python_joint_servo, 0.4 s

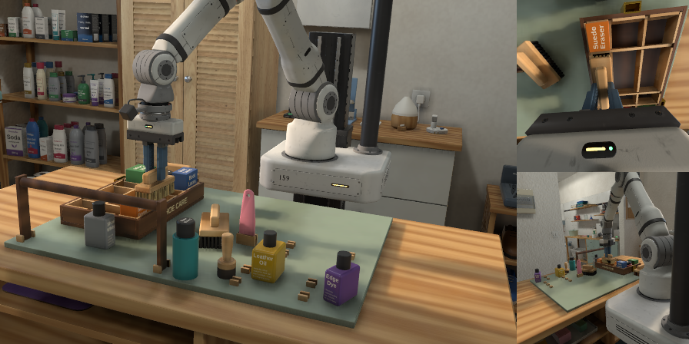R joints 24 32 99 0 49 -22, 560 -225 119, 0 0 -100, -3 -100 0, 17. Torso joints 527. Base. Camera 1525 320 440, -92 -30 -27, -32 95 5
arm.servo_j([0.422, 0.558, 1.727, -0.001, 0.855, -0.387])
arm.gripper.move(0.017)
torso.move(0.527)
base.move(0.000, 0.000, 0.000)

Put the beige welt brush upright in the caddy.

arm.servo_j([0.421, 0.563, 1.730, -0.001, 0.847, -0.387])
arm.gripper.move(0.013)
